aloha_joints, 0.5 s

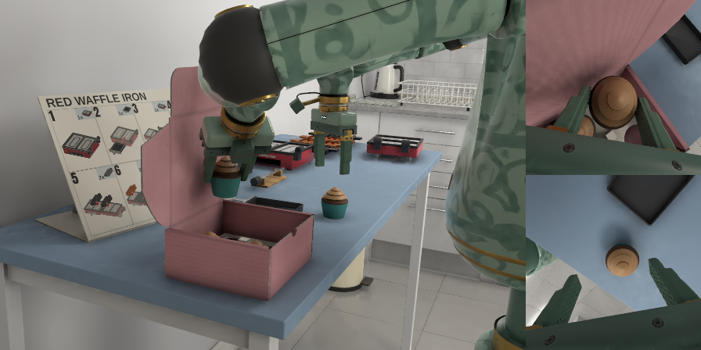R joints 80 57 -99 100 -125 88 -33, 432 -312 124, -4 0 -100, 80 -60 -3, 85. L joints 73 27 -91 96 67 -59 -130, 521 9 158, 42 -42 -80, -71 -71 0, 55. Torso joints 442. Base. Camera 65 852 391, 40 -88 -24, -91 -42 3
[1.277, 0.466, -1.584, 1.678, 1.171, -1.032, -2.268, 0.50, 1.405, 0.993, -1.727, 1.753, -2.177, 1.529, -0.580, 0.77, 0.442, 0.000, 0.000, 0.000]

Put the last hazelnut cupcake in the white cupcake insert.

[1.277, 0.466, -1.584, 1.678, 1.171, -1.033, -2.267, 0.50, 1.397, 1.011, -1.738, 1.743, -2.210, 1.545, -0.516, 0.77, 0.442, 0.000, 0.000, 0.000]
